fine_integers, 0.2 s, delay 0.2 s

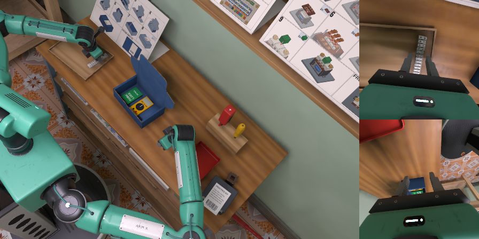R 519 -214 130, 0 34 -94, -100 0 0, 56. L 561 356 34, 22 2 -98, 7 -100 0, 37. Base. Camera 79 -548 1446, 37 25 -89, 75 -65 13
51864,-21408,12984,-20330,20291,3610,5582,56089,35567,3354,-31107,-1073,-3404,3720,0,0,0

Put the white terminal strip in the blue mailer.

51829,-21415,13003,-20331,20291,3606,5582,56100,35552,2118,-31106,-1073,-3436,3720,-3,-1,-1
